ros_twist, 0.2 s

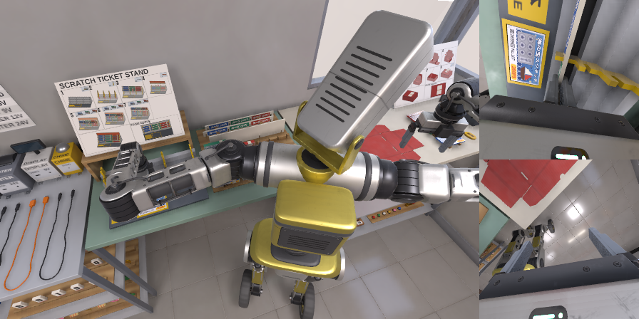R 286 -373 277, 0 0 -100, 0 -100 0, 110. L 107 605 57, 1 0 -100, 85 52 1, 6. Base. Camera -371 97 852, 64 16 -75, 20 -98 -3

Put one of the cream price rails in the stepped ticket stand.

right_twist: {linear: {x: 0.000, y: 0.000, z: 0.000}, angular: {x: 0.00, y: 0.00, z: 0.00}}
right_gripper: {position: 0.110}
left_twist: {linear: {x: -0.001, y: 0.000, z: -0.037}, angular: {x: 0.00, y: 0.00, z: 0.00}}
left_gripper: {position: 0.018}
cmd_vel: {linear: {x: 0.000, y: 0.000}, angular: {z: 0.00}}
